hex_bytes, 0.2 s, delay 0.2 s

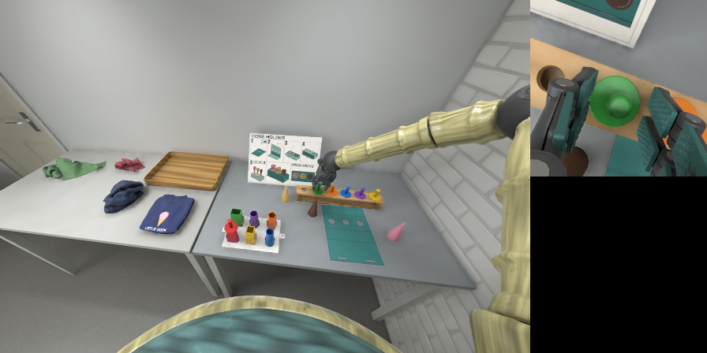R 290 657 674, 3 94 35, 100 0 -8, 49. Base. Camera 1570, 0 66 75, 100 0 0

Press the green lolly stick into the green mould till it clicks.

8038038088008008008EE800800800
